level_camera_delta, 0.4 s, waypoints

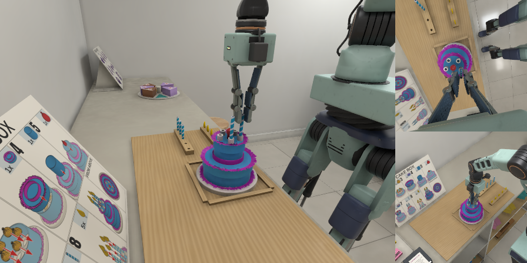R 113 184 527, 1 100 -1, 95 0 30, 13. Base. Camera 383, 1 40 91, 100 -2 0

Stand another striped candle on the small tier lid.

R490439512500500500500 B500500500
